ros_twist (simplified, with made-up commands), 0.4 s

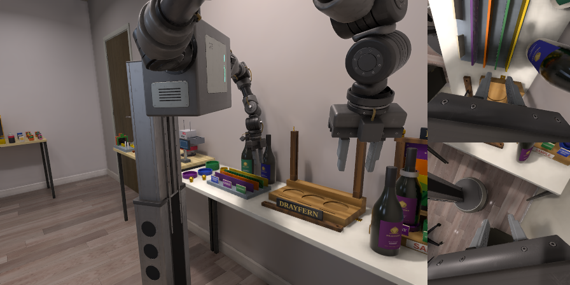R 506 -292 391, -4 34 -94, 99 10 0, 40. L 186 513 161, 14 -9 -99, 56 83 0, 31. Base. Camera 404 -851 542, -32 93 -19, 95 32 -4

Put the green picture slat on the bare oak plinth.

right_twist: {linear: {x: 0.000, y: 0.000, z: 0.000}, angular: {x: 0.00, y: 0.00, z: 0.00}}
right_gripper: {position: 0.040}
left_twist: {linear: {x: -0.182, y: 0.099, z: -0.072}, angular: {x: 0.16, y: 0.27, z: 0.06}}
left_gripper: {position: 0.031}
cmd_vel: {linear: {x: 0.000, y: 0.000}, angular: {z: 0.000}}
